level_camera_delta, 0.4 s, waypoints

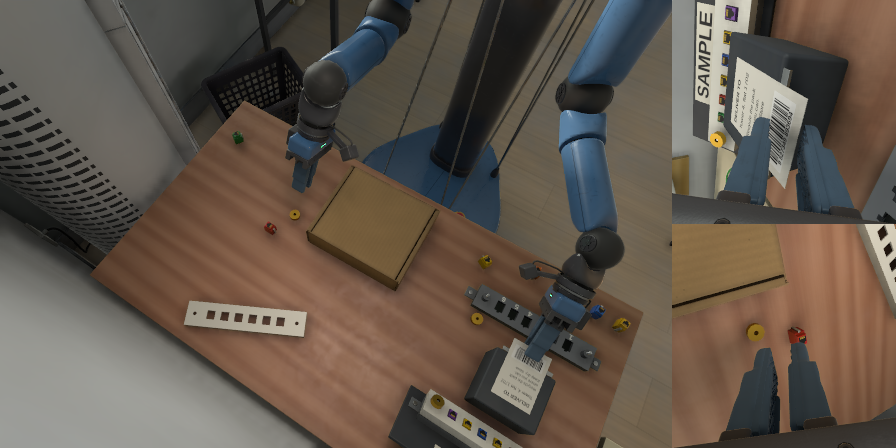R -77 789 440, -24 90 -36, -48 -43 -76, 14. L 369 862 116, -43 57 -71, 29 82 48, 24. Base. Camera 944, -1 92 40, 100 1 0

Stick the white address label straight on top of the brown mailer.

R500500500500500500486 L500499500500500500476 B500500500
